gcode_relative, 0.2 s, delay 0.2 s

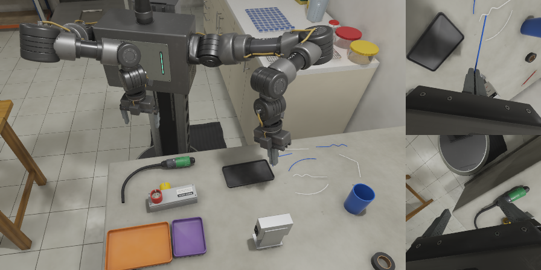R 315 33 162, 0 0 -100, 0 100 0, 110. L 419 529 166, 22 23 -95, 53 79 32, 1. Base. Camera 1051 391 929, -68 -11 -73, -17 99 1

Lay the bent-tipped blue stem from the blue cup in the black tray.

T1 G91 G1 X0.0 Y-0.3 Z0.0
T2 G91 G1 X-7.7 Y-34.4 Z-28.3 A0.5 B4.2 C-5.7 S0.0
